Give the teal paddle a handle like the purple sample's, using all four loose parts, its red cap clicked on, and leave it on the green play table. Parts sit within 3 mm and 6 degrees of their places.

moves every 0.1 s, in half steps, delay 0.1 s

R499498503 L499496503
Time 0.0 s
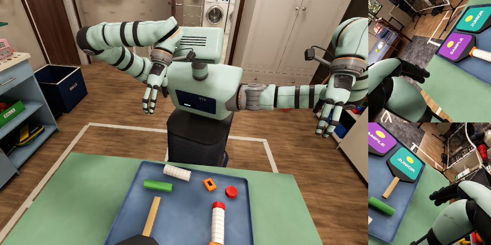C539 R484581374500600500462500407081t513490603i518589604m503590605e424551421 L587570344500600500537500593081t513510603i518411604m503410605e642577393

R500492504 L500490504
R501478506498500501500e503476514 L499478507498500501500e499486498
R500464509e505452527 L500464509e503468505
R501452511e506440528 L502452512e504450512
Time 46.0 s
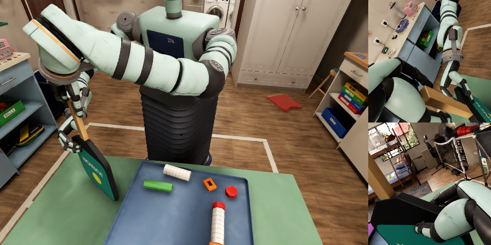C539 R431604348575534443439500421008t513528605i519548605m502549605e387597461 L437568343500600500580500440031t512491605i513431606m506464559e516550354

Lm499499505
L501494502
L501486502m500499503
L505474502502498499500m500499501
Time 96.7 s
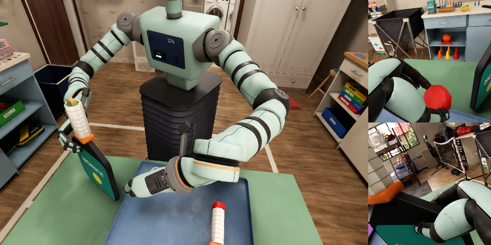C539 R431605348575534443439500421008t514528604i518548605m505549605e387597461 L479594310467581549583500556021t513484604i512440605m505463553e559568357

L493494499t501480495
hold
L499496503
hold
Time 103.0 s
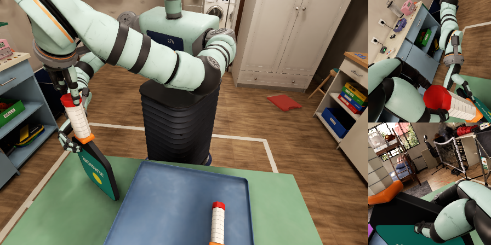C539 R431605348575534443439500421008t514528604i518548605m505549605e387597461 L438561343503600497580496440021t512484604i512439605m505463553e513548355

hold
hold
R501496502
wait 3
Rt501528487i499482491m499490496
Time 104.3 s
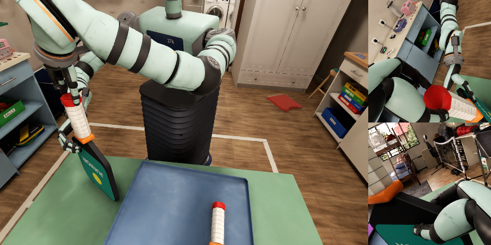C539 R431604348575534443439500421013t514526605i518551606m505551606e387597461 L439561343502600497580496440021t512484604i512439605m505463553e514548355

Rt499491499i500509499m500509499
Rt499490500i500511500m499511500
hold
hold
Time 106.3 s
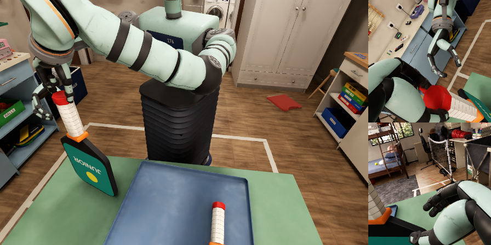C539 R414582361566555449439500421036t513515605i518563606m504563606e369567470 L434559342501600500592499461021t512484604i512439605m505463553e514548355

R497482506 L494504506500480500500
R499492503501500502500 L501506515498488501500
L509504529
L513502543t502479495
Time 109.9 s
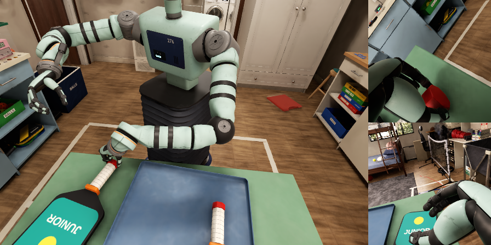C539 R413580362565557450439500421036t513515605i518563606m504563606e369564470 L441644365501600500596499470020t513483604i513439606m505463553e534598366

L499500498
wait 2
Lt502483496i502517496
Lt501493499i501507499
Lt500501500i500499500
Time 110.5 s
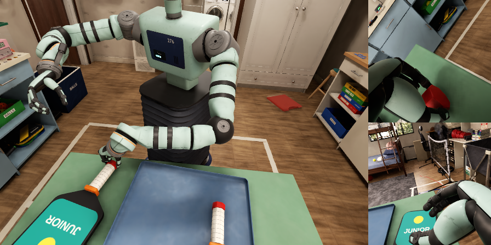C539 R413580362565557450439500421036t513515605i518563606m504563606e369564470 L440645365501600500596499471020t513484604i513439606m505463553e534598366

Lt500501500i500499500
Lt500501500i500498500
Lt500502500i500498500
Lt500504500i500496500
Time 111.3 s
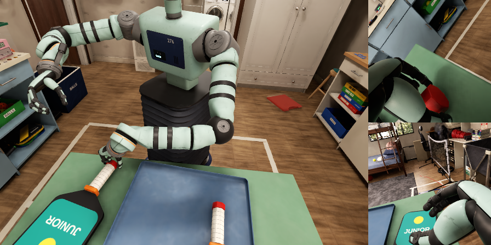C539 R413580362565557450439500421036t513515605i518563606m504563606e369564470 L440645365501600500596499471034t513493605i513429606m505463556e534598366

L503490501m500500504
L501480502
L501462502
L501444502m500500501
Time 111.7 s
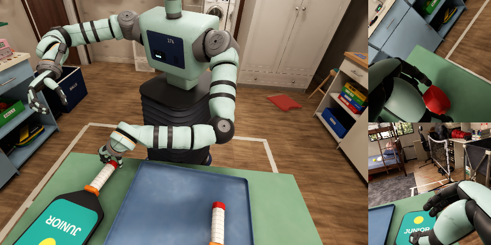C539 R413580362565557450439500421036t513515605i518563606m504563606e369564470 L440642365501600500596499471036t513494605i513427606m505463562e534596365

L501430502e498474483
L503422501e497470481
L501422502
L501432502
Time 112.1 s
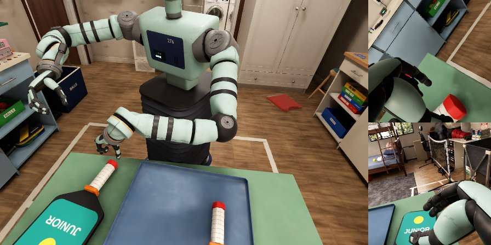C539 R413580362565557450439500421036t513515605i518563606m504563606e369564470 L440629365501600500596499471036t513494605i513427606m505463562e534591362

L501450502
L501468502
L501482502
hold
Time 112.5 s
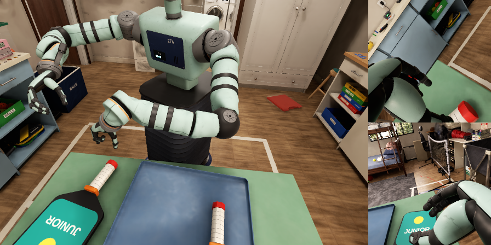C539 R413580362565557450439500421036t513515605i518563606m504563606e369564470 L440617365501600500596499471037t513494605i513427606m505463562e533585358

hold
hold
hold
hold
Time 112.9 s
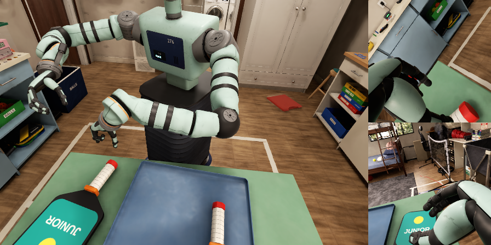C539 R413580362565557450439500421036t513515605i518563606m504563606e369564470 L440617365501600500596499471037t513494605i513427606m505463562e533585358

hold
hold
hold
hold
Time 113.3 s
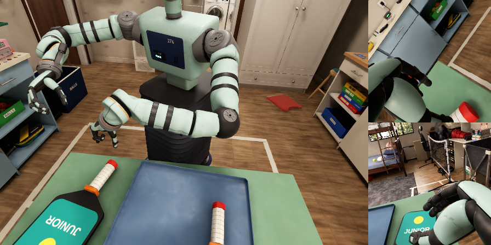C539 R413580362565557450439500421036t513515605i518563606m504563606e369564470 L440617365501600500596499471037t513494605i513427606m505463562e533585358

done
